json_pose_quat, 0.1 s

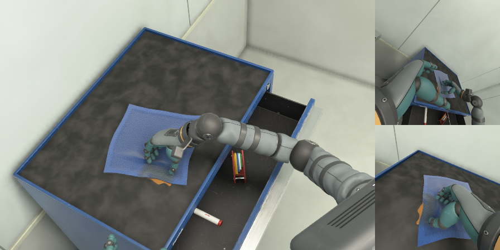R 575 -178 878, 9 32 -94, 99 -7 7, 55, tips 14 11 124, 21 81 125, 4 81 125, -12 82 122, -27 84 109. L 445 78 1040, 21 -97 -9, -97 -22 13, 96, tips 15 12 123, 21 -106 124, 4 -106 125, -13 -107 122, -28 -104 102. Camera 147 239 1845, 36 -47 -81, -86 -50 -9
{"right": {"position": [0.575, -0.178, 0.878], "rotation": [0.084, -0.719, -0.675, -0.144], "gripper": 0.055, "thumb": [0.014, 0.011, 0.124], "index": [0.021, 0.081, 0.125], "middle": [0.004, 0.081, 0.125], "ring": [-0.012, 0.082, 0.122], "little": [-0.027, 0.084, 0.109]}, "left": {"position": [0.445, 0.078, 1.040], "rotation": [0.456, 0.603, -0.424, 0.499], "gripper": 0.096, "thumb": [0.015, 0.012, 0.123], "index": [0.021, -0.106, 0.124], "middle": [0.004, -0.106, 0.125], "ring": [-0.013, -0.107, 0.122], "little": [-0.028, -0.104, 0.102]}}

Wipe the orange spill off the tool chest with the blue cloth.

{"right": {"position": [0.579, -0.144, 0.874], "rotation": [0.090, -0.718, -0.676, -0.142], "thumb": [0.015, 0.011, 0.125]}, "left": {"rotation": [0.457, 0.602, -0.424, 0.499]}}
